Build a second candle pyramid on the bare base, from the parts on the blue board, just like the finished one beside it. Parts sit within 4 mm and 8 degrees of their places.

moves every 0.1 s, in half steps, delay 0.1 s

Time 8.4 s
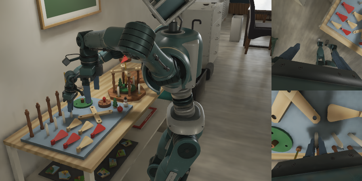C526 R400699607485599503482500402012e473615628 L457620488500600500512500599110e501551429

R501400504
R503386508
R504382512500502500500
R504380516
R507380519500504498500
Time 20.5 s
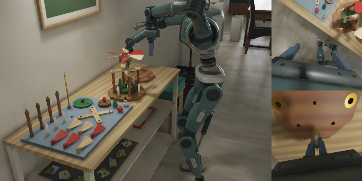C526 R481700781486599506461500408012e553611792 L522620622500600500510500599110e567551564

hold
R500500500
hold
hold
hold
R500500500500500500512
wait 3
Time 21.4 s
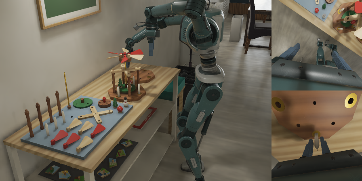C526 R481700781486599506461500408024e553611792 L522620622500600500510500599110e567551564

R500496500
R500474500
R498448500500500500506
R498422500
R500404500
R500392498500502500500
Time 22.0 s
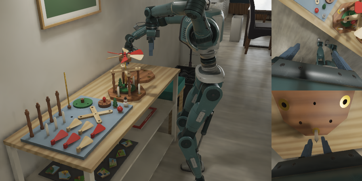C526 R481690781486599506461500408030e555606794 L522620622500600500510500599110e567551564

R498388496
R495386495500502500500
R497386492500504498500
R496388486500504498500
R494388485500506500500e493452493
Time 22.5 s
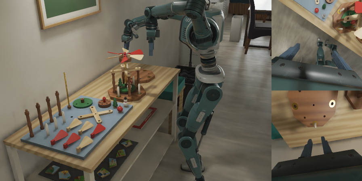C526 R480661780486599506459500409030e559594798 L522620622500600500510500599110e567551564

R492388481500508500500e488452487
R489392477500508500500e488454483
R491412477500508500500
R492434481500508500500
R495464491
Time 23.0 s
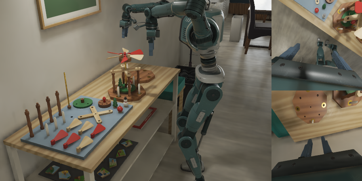C526 R478633775486599507454500411030e557583795 L522620622500600500510500599110e567551564

R498488496
hold
hold
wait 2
B500501500
B501503500
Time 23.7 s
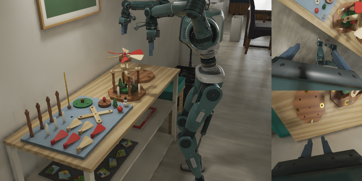C526 R478628773486599507452500412030e556581794 L522620622500600500510500599110e567551564

B502505500
B503507500
B503509500
B504511500
B504513500
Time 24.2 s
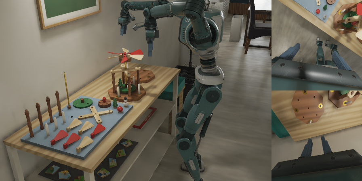C526 R476628770486599507452500412030e554581791 L520620619500600500510500599110e565551562

B505515501
B506517501
B507519500
B507521500
B507523500
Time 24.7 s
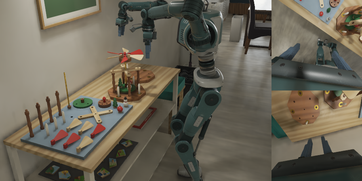C526 R472628761486599507452500412030e550581783 L516620611500600500510500599110e562551554

B508525501
B509526500
B510527500
B510529500
B510531501
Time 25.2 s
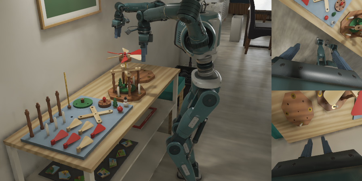C526 R466628748486599507452500412030e544581770 L510620598500600500510500599110e556551541

B511532501
B512533501
B512535501
B512536500
B512537500
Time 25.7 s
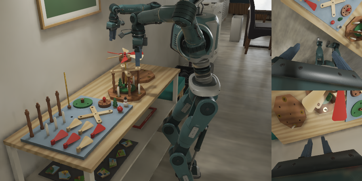C526 R458628731486599507452500412030e536581754 L502620580500600500510500600110e549551524

B513538501
B513539501
B514539501
B514540500
B514540500
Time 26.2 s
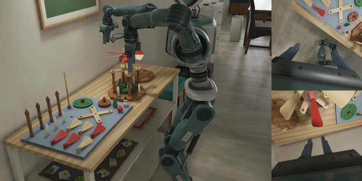C526 R448628711486599507452500412030e527581734 L494620561500600500510500600110e540551505

B514541501
B514541501
B514542501
B514542500
B514542501
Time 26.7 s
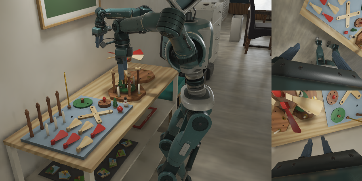C526 R438628690486599507453500412030e517581713 L484620539500600500509500600110e530551484

B514542501
B514542501
B514542500
B514541500
B514540501
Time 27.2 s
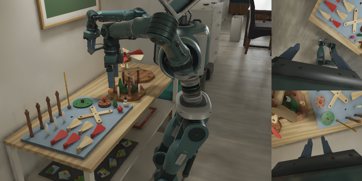C526 R429628668486599507453500412030e507581692 L474620518500600500509500600110e521551462

B514540501
B514539501
B513539500
B513538501
B513537501
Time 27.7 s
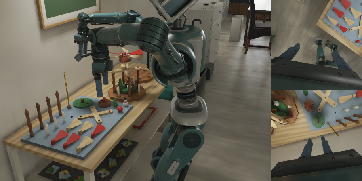C526 R419628648486599507453500412030e497581671 L465620498500600500509500600110e512551442

B512535501
B511534500
B511533500
B511532500
B511531501
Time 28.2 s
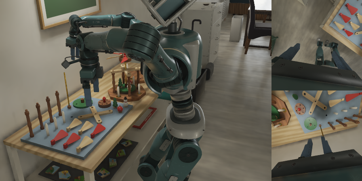C526 R411628630486599507453500412030e489581653 L457620480500600500509500600110e504551424

B510530501
B509528501
B509526500
B509524500
B508522500
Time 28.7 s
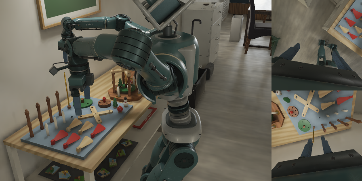C526 R404628615486599507453500412030e482581638 L451620465500600500509500600110e497551409

B507520501
B506519500
B506517500
B505515500
B504513501
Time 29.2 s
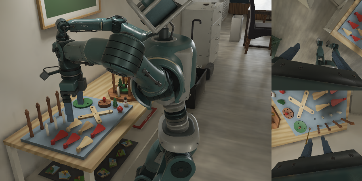C526 R400628605486599507453500412030e477581628 L446620455500600500509500600110e493551399

B504511500
B503509500
B502507500
B502505500
hold
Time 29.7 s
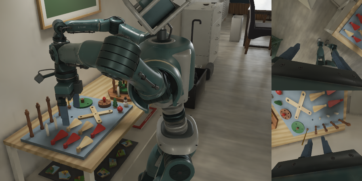C526 R397628600486599507453500411030e475581623 L444620450500600500508500600110e491551393

hold
hold
hold
hold
hold
R495524495500504500500
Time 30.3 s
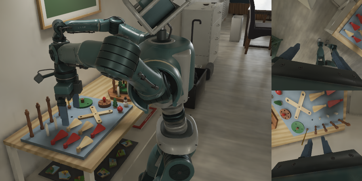C526 R397628600486599507453500412030e475581622 L444620450500600500509500600110e490551393

R492550487500510500500
R490580483500512500500
R488598483500512500500
R490610485500512500500
R493610489500512500500
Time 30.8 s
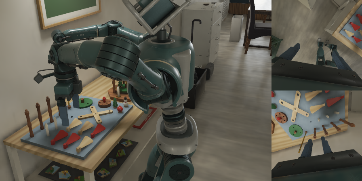C526 R395643597487599508447500415030e472587621 L444620450500600500509500600110e490551393

R495610493
R497610494
R499610496
R499606496e484544482
R498588498e486534482
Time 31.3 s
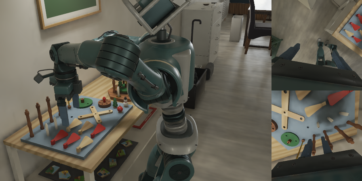C526 R394672595488599509442500418030e468600618 L444620450500600500509500600110e490551393

R500566500
R500536500
hold
hold
hold
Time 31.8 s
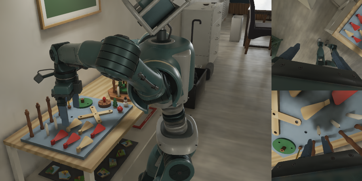C526 R394687595488599509442500418030e466606614 L444620450500600500509500600110e490551393

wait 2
R499514490
R497532480
R498550482
R497554492
R500550498
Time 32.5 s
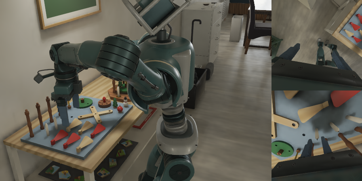C526 R393693592488599509442500418030e464609612 L444620450500600500509500600110e490551393

R500538498
R500520500
R500506500500500500469
hold
hold
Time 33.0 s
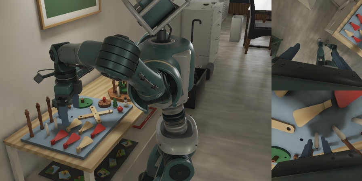C526 R393701592488599509442500418030e463614609 L444620450500600500509500600110e490551393

hold
hold
hold
R500496500
R500478500
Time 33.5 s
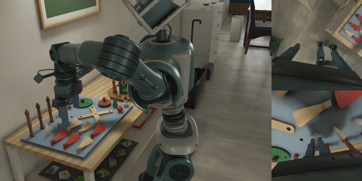C526 R393701592488599509442500418013e463614609 L444620450500600500509500600110e490551393

R500454502
R500422502
R502398504500502500500
R507384507500506500500
R511380511500508498500
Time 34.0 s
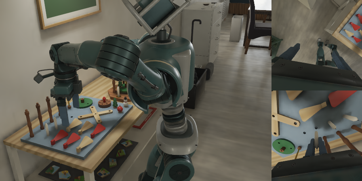C526 R393683592487599509441500419012e465606614 L444620450500600500509500600110e490551393

R514378514500510498500
R516380518500512498500
R521380523500516500500
R526382527500518500500e527446521
R530384530500520500500e531448520
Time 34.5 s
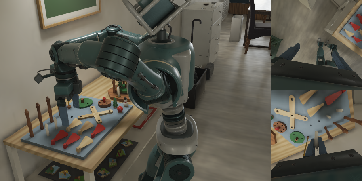C526 R398651597488599510432500426012e472591621 L444620450500600500509500600110e490551393

R533386534500524498500e533454518
R537390538500526498500e532458516
R537394540500528498500
R535412536500524500500
R528432529502520500500
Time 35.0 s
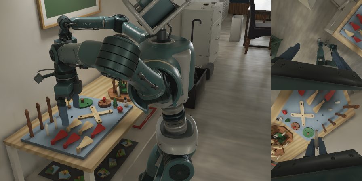C526 R407622607491599512418500443012e480579626 L444620450500600500509500600110e490551393

R516464516
R505488505500504498500
hold
R498502500500500500500
hold
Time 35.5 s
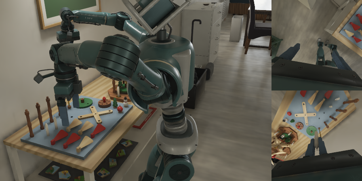C526 R410615610493599513414500449012e483576628 L444620450500600500509500600110e490551393

B499499500
B499496500
R502500500 B498493500
B497490500
B496488499
B495486499
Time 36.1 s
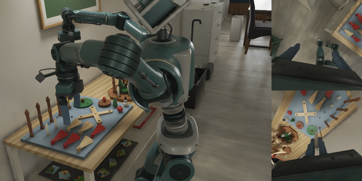C526 R411615612493599513414500449012e484577630 L445620453500600500509500600110e491551395

B494483500
B493480500
B493478499
B492476499
B491473499
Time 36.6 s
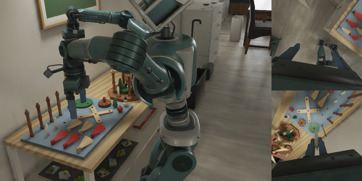C526 R416615621493599513414500449012e489576639 L449620462500600500509500600110e495551405

B491471500
B490469499
B489468499
B489466499
B489465499
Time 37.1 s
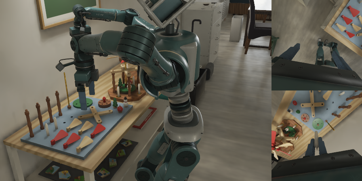C526 R423615637493599513414500450012e496576654 L455620477500600500509500600110e501551420

B488463499
B487462499
B487461499
B487461499
B487460499
